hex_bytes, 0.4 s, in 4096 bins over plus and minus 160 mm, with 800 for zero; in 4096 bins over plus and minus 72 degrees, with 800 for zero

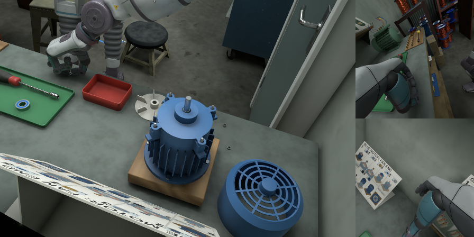R -383 257 433, 0 100 0, -4 0 -100, 119, tips 21 -14 152, 30 130 154, 6 130 155. L -260 617 711, 1 100 0, 100 -1 6, 0, tips 25 -46 133, 28 -70 136, 9 -56 78. Base. Camera 621, 9 73 67, 99 -12 0

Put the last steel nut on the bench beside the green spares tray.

8008008008008008000008008008008008008008008008007FF803842800800800FFF800800800800800800800800800800800800
